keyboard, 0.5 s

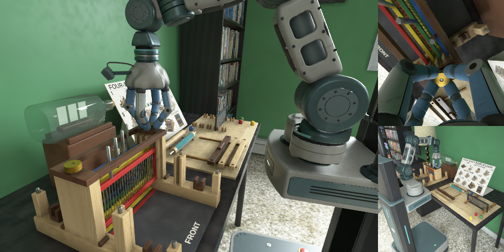R -103 188 554, 0 100 0, 21 0 98, 19, tips 0 -18 156, 19 0 156, 0 20 157, -19 0 156. Base. Camera 388, 1 33 94, 100 -2 0

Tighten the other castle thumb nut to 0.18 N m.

> f3 s1 q14 x15 thumb 0 -8 7 index 10 0 12 middle 0 10 12 ring -9 0 11
